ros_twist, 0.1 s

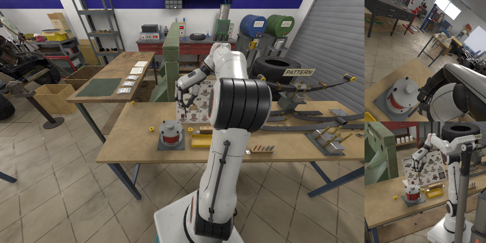R 523 -137 241, 3 9 -100, 26 96 9, 1, tips 22 55 176, 34 78 178, 9 76 177, -14 61 80, -31 59 72. Base. Camera 16 120 650, 66 -31 -69, -42 -91 0

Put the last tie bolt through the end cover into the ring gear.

twist: {linear: {x: 0.044, y: 0.119, z: 0.000}, angular: {x: 0.01, y: 0.01, z: 0.58}}
gripper: {position: 0.000}
thumb: {thumb_x: 0.000, thumb_y: 0.000, thumb_z: 0.000}
index: {index_x: 0.000, index_y: 0.000, index_z: 0.000}
middle: {middle_x: 0.000, middle_y: 0.000, middle_z: 0.000}
ring: {ring_x: 0.000, ring_y: 0.000, ring_z: 0.000}
little: {little_x: 0.000, little_y: 0.000, little_z: 0.000}
cmd_vel: {linear: {x: 0.000, y: 0.000}, angular: {z: 0.00}}
